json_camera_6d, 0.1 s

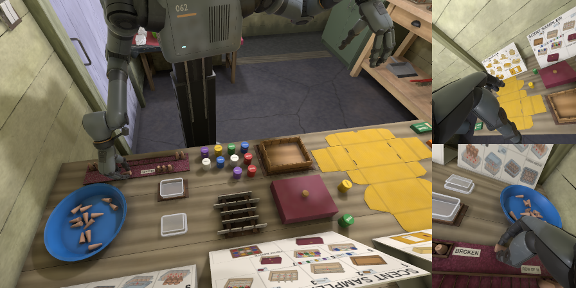R -353 113 801, 26 46 85, -19 88 -43, 2, tips 17 32 124, 24 58 125, 6 44 71, -13 41 62. L 443 -280 636, 1 63 78, -50 -67 55, 96, tips 17 13 122, 29 -106 123, 6 -107 125, -18 -107 121. Base. Camera 1551, -1 -62 -78
{"right": {"position": [-0.353, 0.113, 0.801], "rotation": [0.947, 0.052, -0.318, -0.191, 0.885, -0.425], "gripper": 0.002, "thumb": [0.017, 0.032, 0.124], "index": [0.024, 0.058, 0.125], "middle": [0.006, 0.044, 0.071], "ring": [-0.013, 0.041, 0.062]}, "left": {"position": [0.443, -0.280, 0.636], "rotation": [-0.864, 0.398, -0.309, -0.504, -0.669, 0.547], "gripper": 0.096, "thumb": [0.017, 0.013, 0.122], "index": [0.029, -0.106, 0.123], "middle": [0.006, -0.107, 0.125], "ring": [-0.018, -0.107, 0.121]}, "base": [0.000, 0.000, 0.000]}

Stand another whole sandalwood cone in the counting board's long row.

{"right": {"position": [-0.366, 0.102, 0.799], "rotation": [0.985, 0.131, -0.114, -0.171, 0.843, -0.511], "gripper": 0.000, "thumb": [0.018, 0.037, 0.123], "index": [0.025, 0.053, 0.124], "middle": [0.006, 0.044, 0.070], "ring": [-0.013, 0.041, 0.062]}, "left": {"position": [0.443, -0.281, 0.636], "rotation": [-0.864, 0.398, -0.310, -0.504, -0.669, 0.547], "gripper": 0.096, "thumb": [0.017, 0.013, 0.122], "index": [0.029, -0.106, 0.123], "middle": [0.006, -0.107, 0.125], "ring": [-0.018, -0.107, 0.121]}, "base": [0.000, 0.000, 0.000]}
